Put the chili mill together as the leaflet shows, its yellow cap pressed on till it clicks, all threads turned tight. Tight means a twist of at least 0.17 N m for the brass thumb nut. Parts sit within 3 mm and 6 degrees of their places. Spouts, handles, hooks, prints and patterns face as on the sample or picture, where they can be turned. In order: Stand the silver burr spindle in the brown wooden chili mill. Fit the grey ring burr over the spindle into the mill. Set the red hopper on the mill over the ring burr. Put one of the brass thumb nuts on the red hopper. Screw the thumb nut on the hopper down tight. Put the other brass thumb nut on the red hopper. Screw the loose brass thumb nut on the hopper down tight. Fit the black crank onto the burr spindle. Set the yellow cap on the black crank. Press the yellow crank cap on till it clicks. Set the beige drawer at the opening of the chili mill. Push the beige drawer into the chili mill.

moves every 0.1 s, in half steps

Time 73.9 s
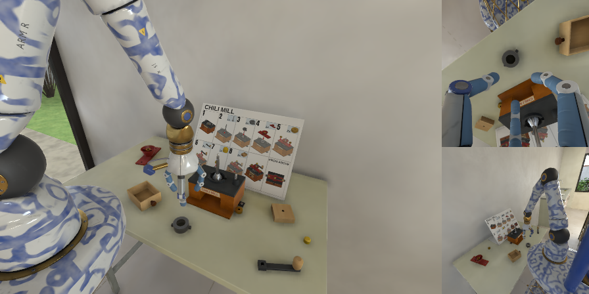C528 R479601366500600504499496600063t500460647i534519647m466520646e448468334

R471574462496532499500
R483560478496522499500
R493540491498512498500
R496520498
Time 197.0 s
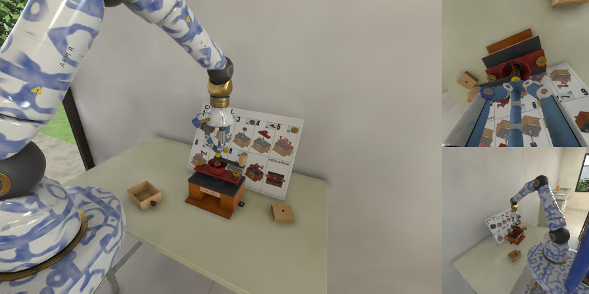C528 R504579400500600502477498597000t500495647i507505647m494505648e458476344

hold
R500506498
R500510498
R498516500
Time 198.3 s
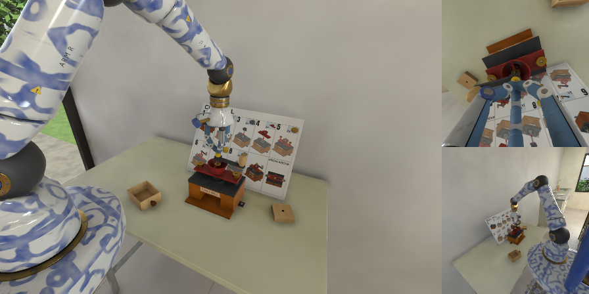C528 R504579400500600502477499597000t500495647i507505647m494505648e458476343

R503472494500482502500
R506450483500466500500t500508496i492495495m510493494
R515454474498450500500t500509495i491494494m511492493
R523474465498440500500t500510495i490493494m512492492
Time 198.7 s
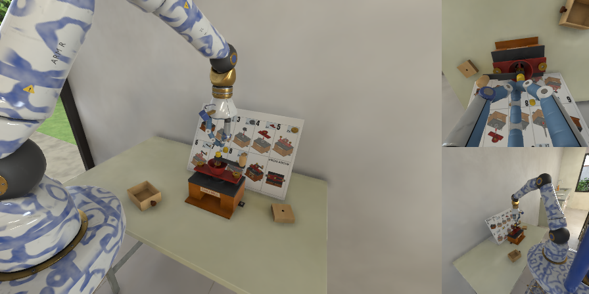C528 R506570395500600501449499586000t500495647i507505646m494505648e457474339

R525490461500438500500t500511494i489493493m513491491
R523498461500436500500i488492492m514491490
R521502462498436500500t500509495i490494494m511492492
R523506463498436500500t500504498i496498498m505496497
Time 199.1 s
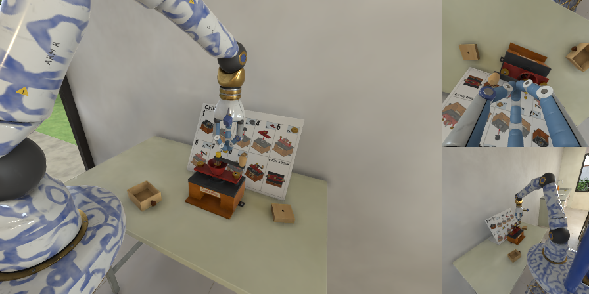C528 R511570387500600500415500553000t500495647i507505646m494505647e459473334

R525510463498436500500
R527516465498434500500t500504498i497498498m505496497
R529528475500436500500m505496497
R530538488500442500500t500504498
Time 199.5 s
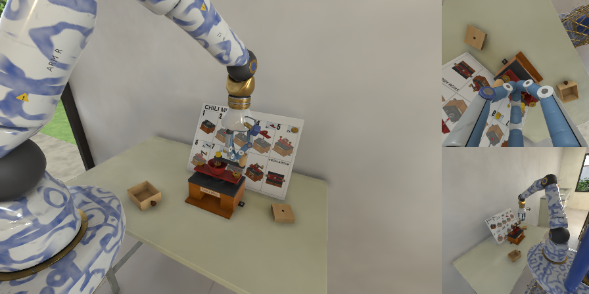C528 R518575380500600500400500507000t500494647i507505647m494505648e464475329

R524538501500460500500
R514532514500480500500t500503498m505497497
R507518511500494498500
hold
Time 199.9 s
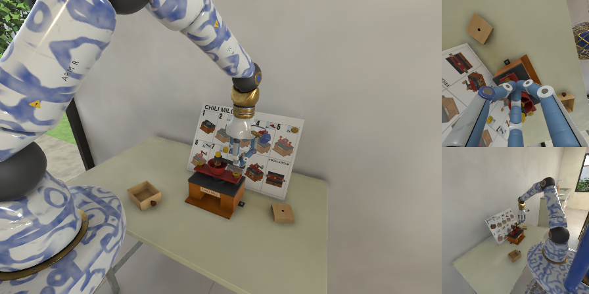C528 R521581382500600500400500493000t500494647i507505646m494505647e470480330

hold
R500498500500500500500
R500500500
R500500502i496497498
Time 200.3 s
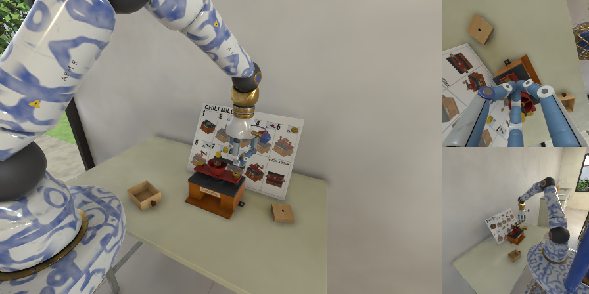C528 R521580382500600500400500493000t500494647i507505646m494505647e469480330

R503500506
R505500511t500503498
R505500509
R503500504
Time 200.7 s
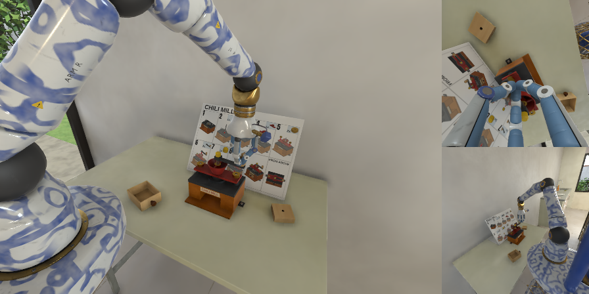C528 R521580384500600500400500493000t500494647i507505646m494505647e470481331

R503500504
hold
hold
hold
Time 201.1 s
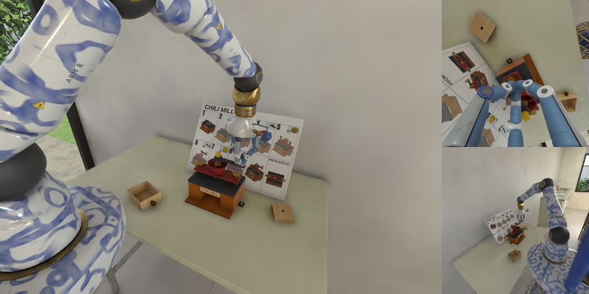C528 R522580384500600500400500493000t500494647i507504646m494505647e471481332

R490498483
R476500467t500503498m504498497
R453502460502498496500t500495500i502501500m497502499
R432508463507494495500t500482500i513507500m485509500
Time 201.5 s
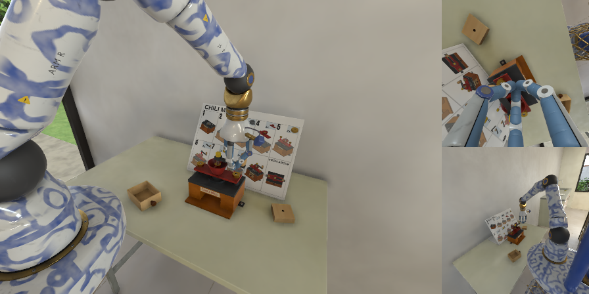C528 R515581378502600502400503492003t500491646i508505646m492506646e466476328

R413516487509492493500t500477500i520512500m478513500
R401524514511492491500t500478500i518511501m480511501
R397528529513490490500i512507500m488507500
R397528533513490490500t500495500i505503500m495502500
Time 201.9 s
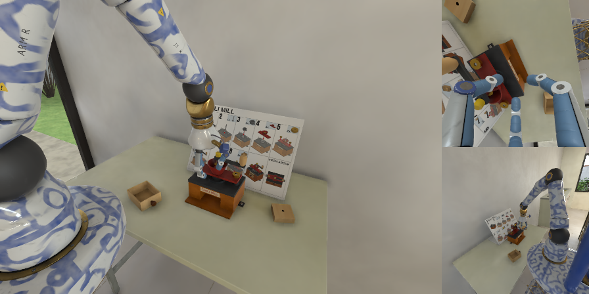C528 R494586381510599511402511485050t500466647i527516647m472518647e453469326

R403528532513490492500
R411526531511490493500
R435518522509494495500
R456512515506496497500t500501500m501499500
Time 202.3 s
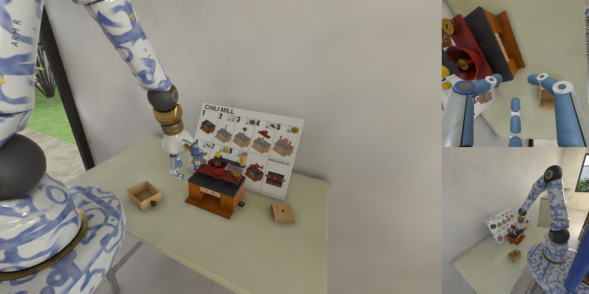C528 R477591387515597519403518481051t500466647i528517647m471517647e444466330

R479508505
R494504503
hold
hold
hold
